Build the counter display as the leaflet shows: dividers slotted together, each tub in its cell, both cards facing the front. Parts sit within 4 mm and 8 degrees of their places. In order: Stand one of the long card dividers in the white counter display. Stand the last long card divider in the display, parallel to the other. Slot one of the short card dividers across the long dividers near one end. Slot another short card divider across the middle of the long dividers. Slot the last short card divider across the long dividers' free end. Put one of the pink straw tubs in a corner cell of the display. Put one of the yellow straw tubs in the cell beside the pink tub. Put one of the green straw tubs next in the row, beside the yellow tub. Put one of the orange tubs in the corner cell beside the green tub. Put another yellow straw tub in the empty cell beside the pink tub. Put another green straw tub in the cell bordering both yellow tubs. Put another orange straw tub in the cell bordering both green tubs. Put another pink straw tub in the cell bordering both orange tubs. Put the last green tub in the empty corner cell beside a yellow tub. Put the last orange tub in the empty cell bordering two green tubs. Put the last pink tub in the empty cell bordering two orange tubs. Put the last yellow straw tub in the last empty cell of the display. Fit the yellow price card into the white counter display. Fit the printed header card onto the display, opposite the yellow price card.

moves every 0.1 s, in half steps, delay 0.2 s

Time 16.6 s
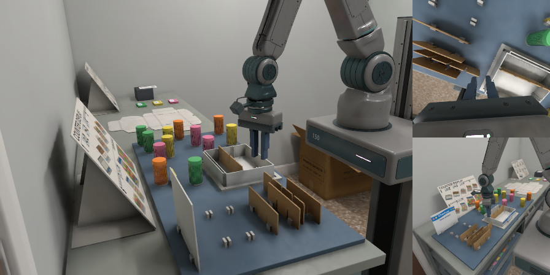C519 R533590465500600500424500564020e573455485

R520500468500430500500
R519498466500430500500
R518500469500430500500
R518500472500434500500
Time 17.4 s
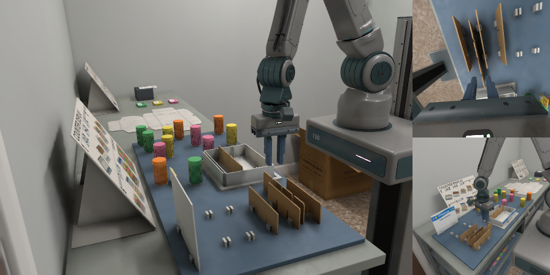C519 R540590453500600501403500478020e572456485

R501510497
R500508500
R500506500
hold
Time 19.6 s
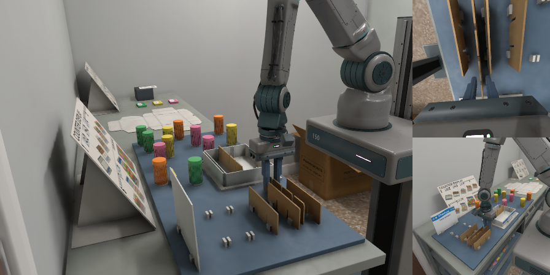C519 R539606457501600500405501470020e560465479

hold
R500498500
R500488500
R499472503
R496440512
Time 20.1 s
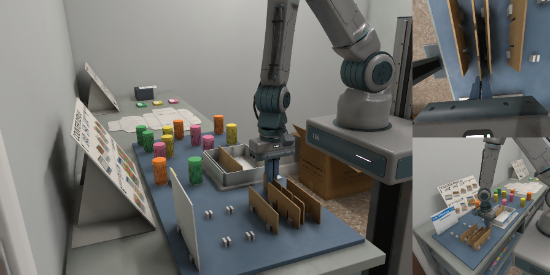C519 R539606457501600500405501470002e560464480

R491412527
R482402564
R471416599500500500500
R462448626
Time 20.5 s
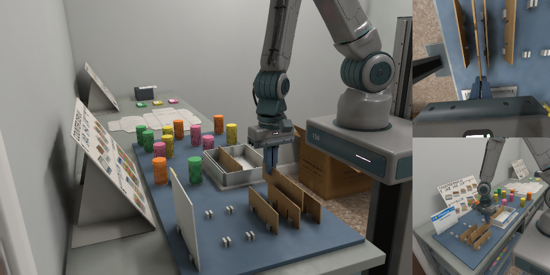C519 R538595459500600500405500470002e567458487

R460478637
R458496641
R459500640
R462500629
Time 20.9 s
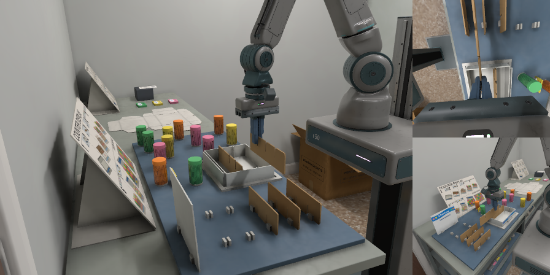C519 R532584482500600500405500470002e577452503

R468502613501498502500
R475510583
R484520556
R491534527
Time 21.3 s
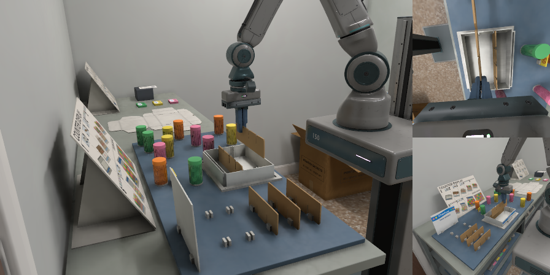C519 R524584507501600500405500469002e576454515

R497542509
R500536500
R499520498
R500508500
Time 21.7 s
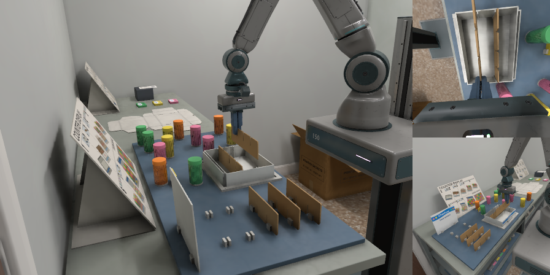C519 R522590515500600500405500469002e571458519

hold
hold
hold
hold
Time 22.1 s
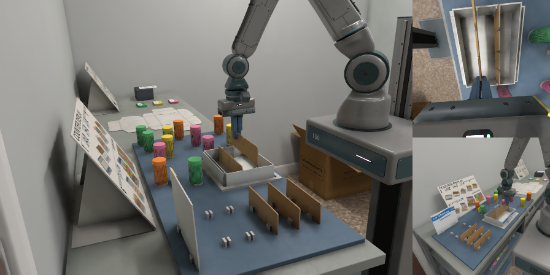C519 R522592515500600500405500469002e568459519

R501500497500502500500
R502502496
R501504497
R502508499
R500510500
R500512500
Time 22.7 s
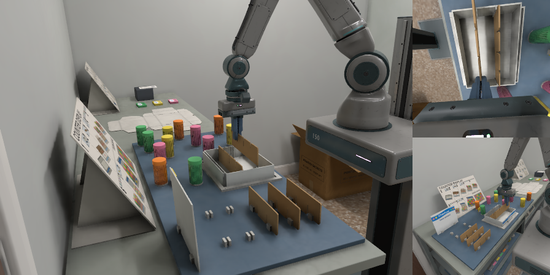C519 R522593515500600500405500470002e568459519

R500512500
R500512500
R500512500
R500512500
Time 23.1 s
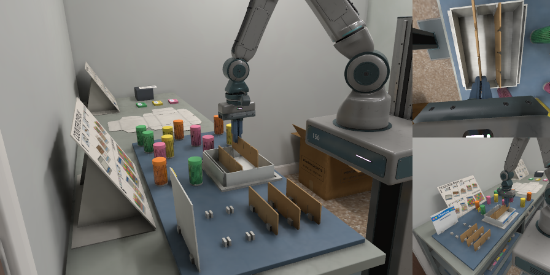C519 R522596515500600500405500470002e566461519

R500512500
R500512500
R500512500
R500510500
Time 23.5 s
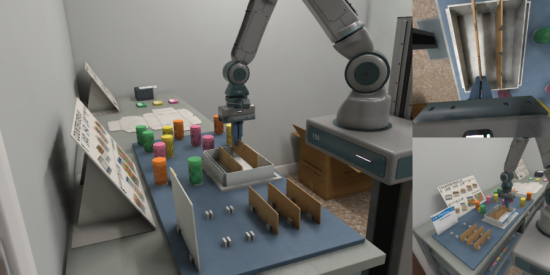C519 R522598515500600500405500470002e564462519

R500510500
R500512500
R500512500
R500512500
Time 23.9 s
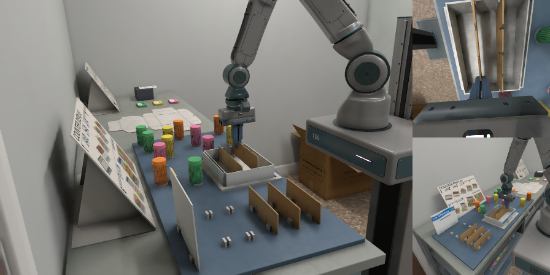C519 R522600515500600500405500470002e562463519

R500512500
R500512500
R500512500
R500512500
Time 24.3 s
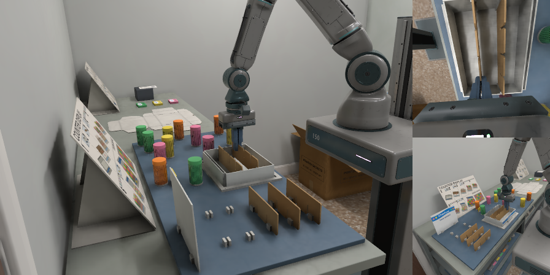C519 R522603515500600500405500470002e560465519

R502512499
R500510500
R500510500
R500500500
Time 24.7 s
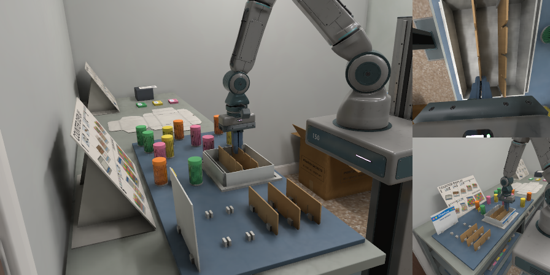C519 R522605515500600500405500470002e558466519

hold
hold
hold
hold
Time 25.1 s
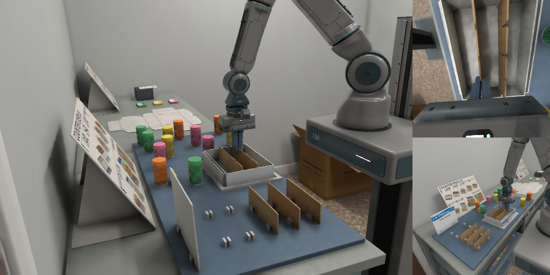C519 R522605514500600500405500470002e558466519

hold
R500500500500500500518
hold
hold
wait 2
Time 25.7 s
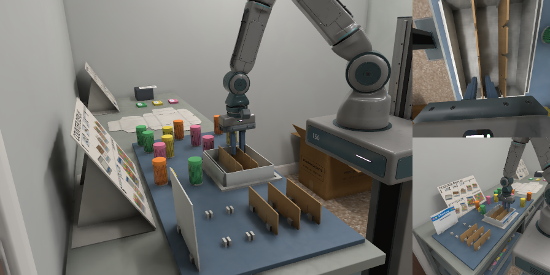C519 R522605514500600500405500470020e558466519

R500492500
R500480500
R501454497
R502430492
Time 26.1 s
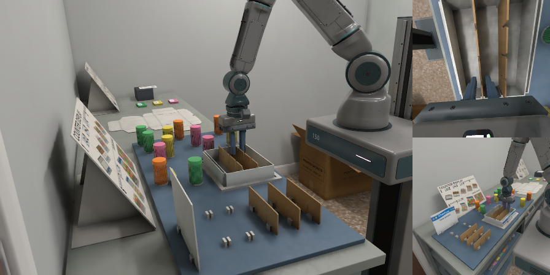C519 R522604515500600500405500470020e559465519

R508428469
R516448435
R523474399
R529490375
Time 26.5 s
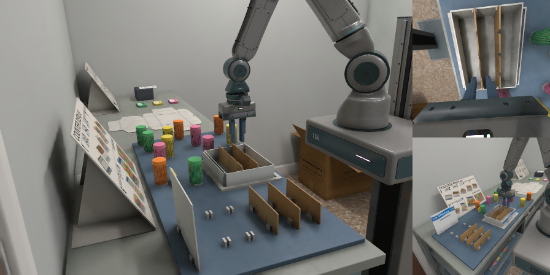C519 R523592511500600500405500470020e570458516

R533498362
R533500360
R533500360
R533500360
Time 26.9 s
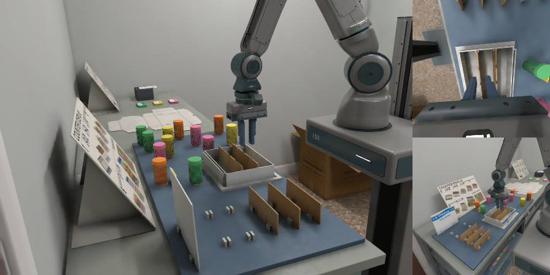C519 R528590489500600500405500470020e571456505

R533500360499498498500
R532500361
R529500372
R527500387
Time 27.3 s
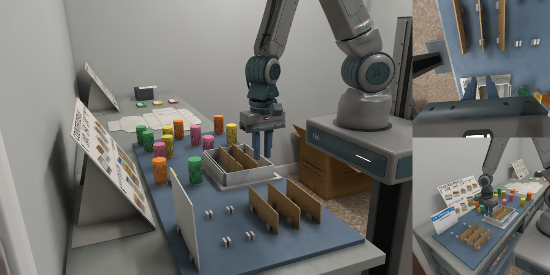C519 R535590461500600501405500469020e570456490

R521502415498500501500
R515504443
R507506470
R501508487
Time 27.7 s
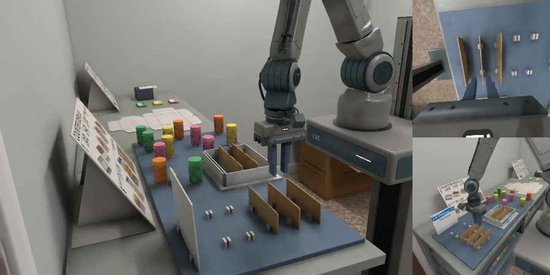C519 R540590438500600500405500469020e570458478

R499508498
R500506500
hold
hold
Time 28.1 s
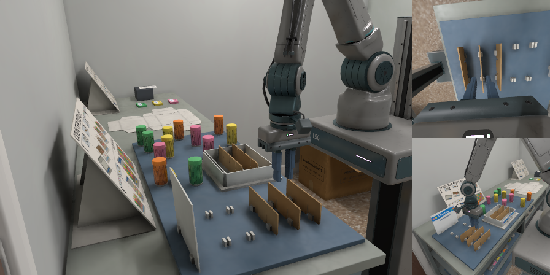C519 R541592434500600500405500469020e569460475

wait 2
R500502500
R500514496
R500528493500502500500
R500544493
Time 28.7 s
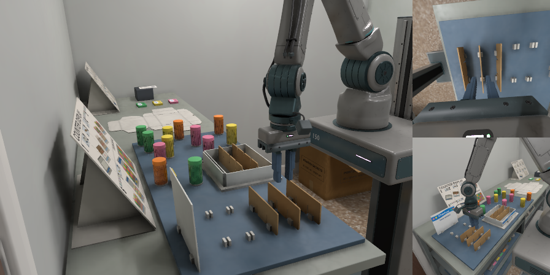C519 R541592434500600500405500469020e569460475

R502554496
R502554499
R500544500
R500528500
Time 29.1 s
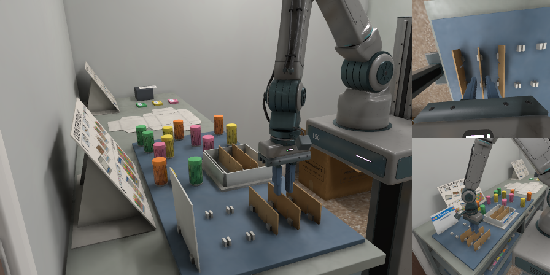C519 R541601433500600500405500470020e564464470

R500514500
R500504500
hold
hold
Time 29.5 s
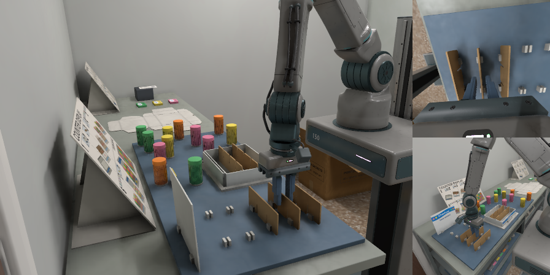C519 R541606433500600500405500470020e561468466

R500500500500500500480
hold
hold
hold
R500494500
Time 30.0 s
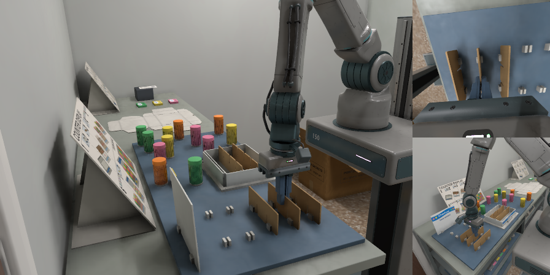C519 R541606433500600500405500470002e561468466

R500484500
R497460507500504500500
R495428518500514500500
R488408536500530500500
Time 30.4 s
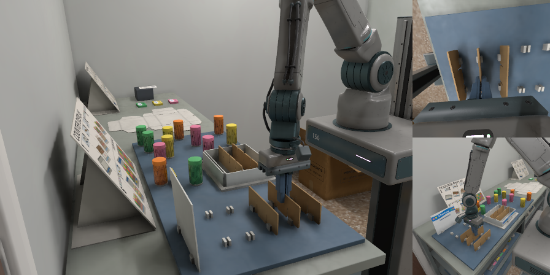C519 R541604433500600500405500470002e562468467

R483406559500548500500
R478428576499562498500
R472458587501570497500
R472484589502572499500
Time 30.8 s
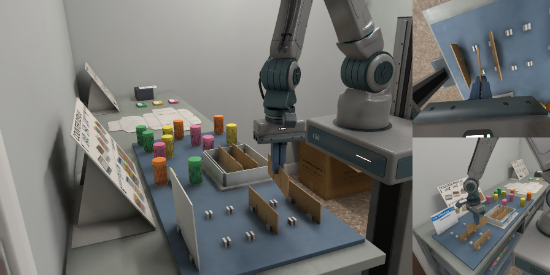C519 R538586443500600499400500500002e574456481

R472498589502572499500
R474500588500572500500
R472500589500574500500
R471500588501574502500
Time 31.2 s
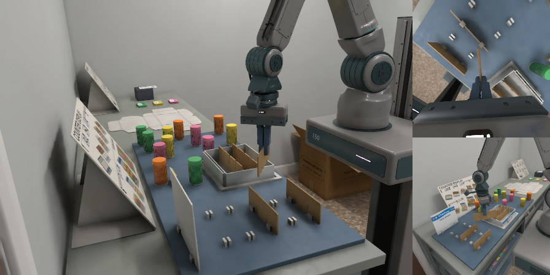C519 R533584459500600500409501542002e576454486

R471500588503572501500
R475500583502566499500
R478500573500560500500
R482504557500546500500
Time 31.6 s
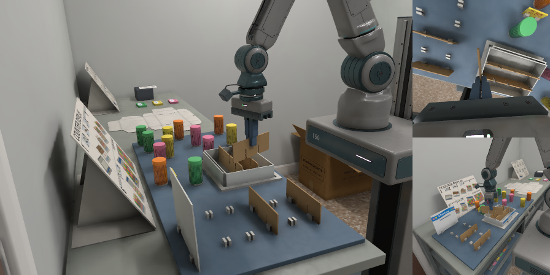C519 R527584479500600500446500584002e576453491

R487510539500532500500
R492520522500518500500
R497528509
R501526502
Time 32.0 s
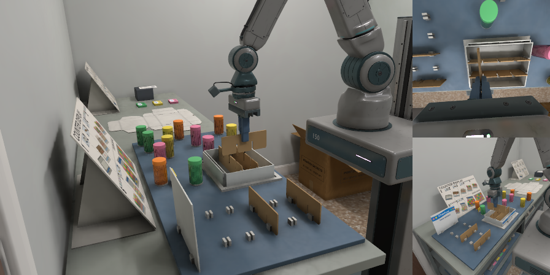C519 R524585487500600500468500595002e574454493

R500518500
hold
hold
R500500500
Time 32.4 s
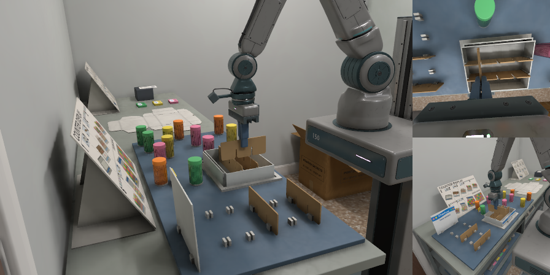C519 R524589488500600500469500595002e570456493

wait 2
R500502500
R498504501
R497512499502502499500
R497522499
R500530500
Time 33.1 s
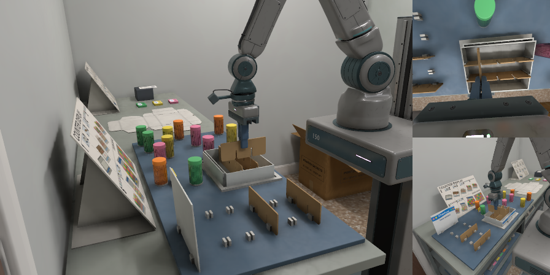C519 R524591488500600500469500595002e569457493

R500532500
R500534500
R500534500
R500534500
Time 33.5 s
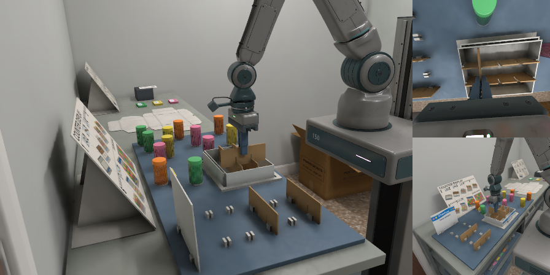C519 R524596488501600500470500595002e565459492

R500532500
R500528500
R500522500
R501514502
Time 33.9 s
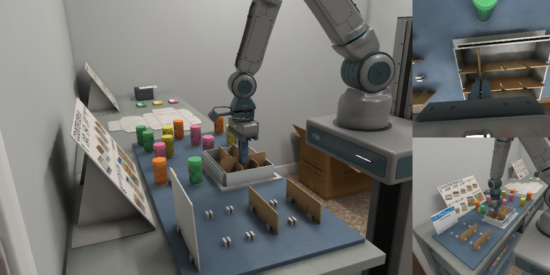C519 R524603488500600500470500595002e559463491

R500508500
hold
R500502500500500500500
hold
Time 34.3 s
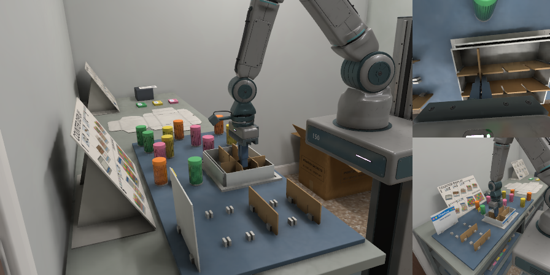C519 R524605488500600500470500595002e557465491

hold
R500502500500500500518
hold
hold
hold
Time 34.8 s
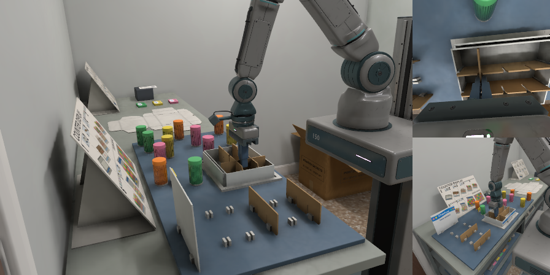C519 R524605488500600500470500595009e557465491

R500494500
R500486500
R500464500
R502438499500498500500
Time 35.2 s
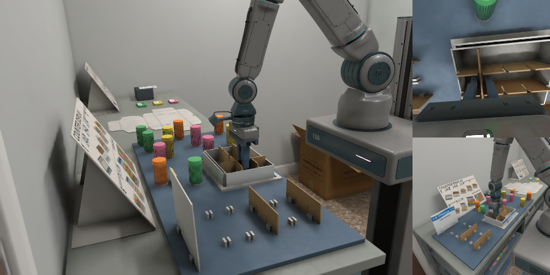C519 R524605488500600500470500595020e557464491

R507426488500488500500
R519436474500474500500
R529460453500458500500
R538482437500442500500
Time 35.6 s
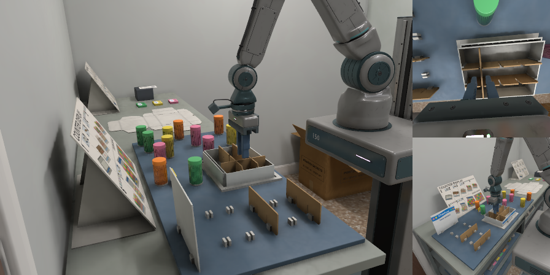C519 R524595487499600500467500594020e566459492

R543496427500434500500
R547500425502430499500
R548500424500430500500
R548500424499430498500
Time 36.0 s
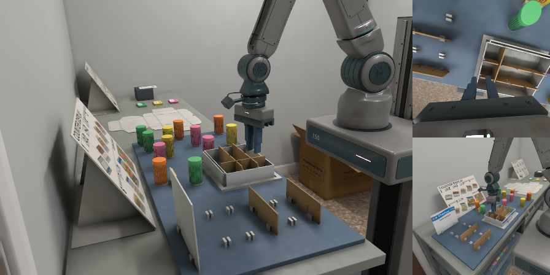C519 R531590476499600500436500577020e573455490

R548500424499430498500
R548500424500430500500
R548500424500430500500
R547500425500432500500
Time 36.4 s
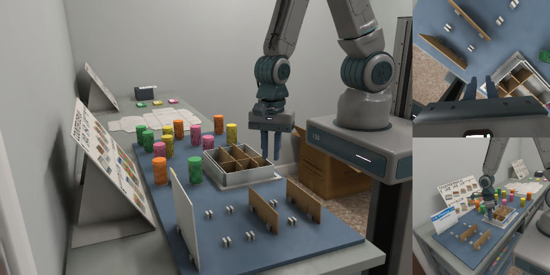C519 R542590459500600500405500532020e576454484

R541500431499436498500
R536500441499446498500
R529502456500458500500
R518504472500472500500
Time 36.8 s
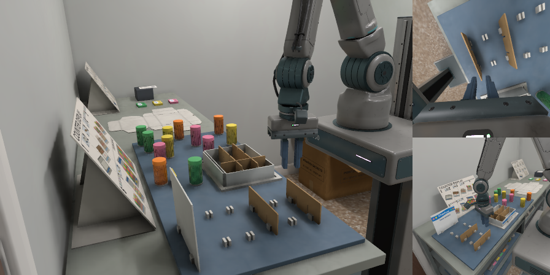C519 R550590446500600500400500491020e577454480

R511508484500486500500
R503508493
R502508499
R498506501497500499500
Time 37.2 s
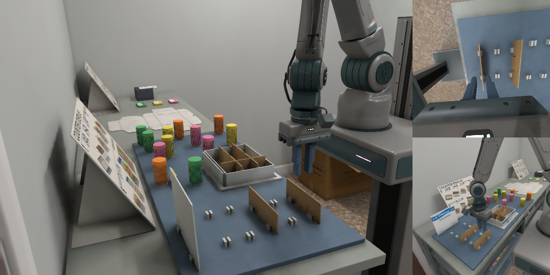C519 R554590439500600501405500470020e576456477

hold
R498500501500500500500
hold
hold
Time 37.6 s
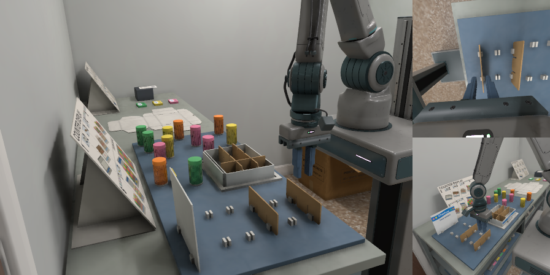C519 R554592439500600500405500469020e575456476

R500500500
hold
R501500497
R501502497
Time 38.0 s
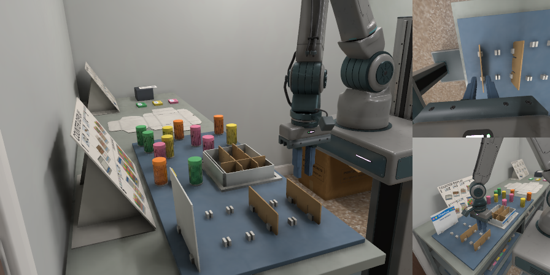C519 R554592439500600500405500469020e575456476

R501510494
R500524493
R500542493
R500556496
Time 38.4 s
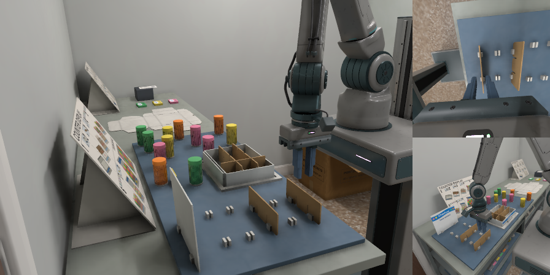C519 R555592438500600500405500469020e575457475

R501556497
R500546500
R500528500
R501516502
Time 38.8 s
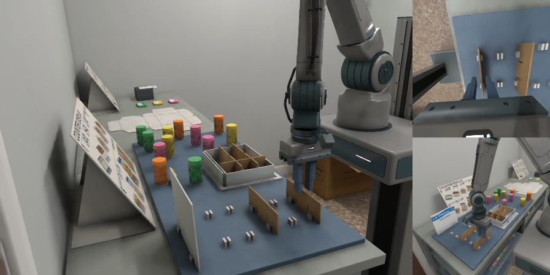C519 R554603437500600500405500469020e569464466

hold
hold
hold
R500500500500500500480
